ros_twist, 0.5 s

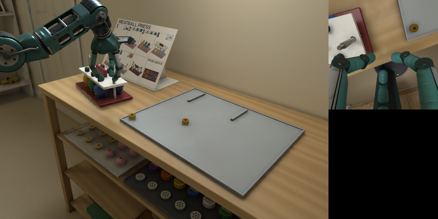R 357 372 147, 3 3 -100, 8 -100 -3, 35, tips 0 -26 152, 22 13 152, -22 13 152. Base. Camera 688 -437 468, -13 87 -47, 99 17 3

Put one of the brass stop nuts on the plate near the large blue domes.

twist: {linear: {x: 0.159, y: -0.081, z: -0.115}, angular: {x: -0.04, y: 0.06, z: -0.23}}
gripper: {position: 0.035}
thumb: {thumb_x: 0.000, thumb_y: 0.000, thumb_z: 0.000}
index: {index_x: 0.000, index_y: 0.000, index_z: 0.000}
middle: {middle_x: 0.000, middle_y: 0.000, middle_z: 0.000}
cmd_vel: {linear: {x: 0.000, y: 0.000}, angular: {z: 0.000}}
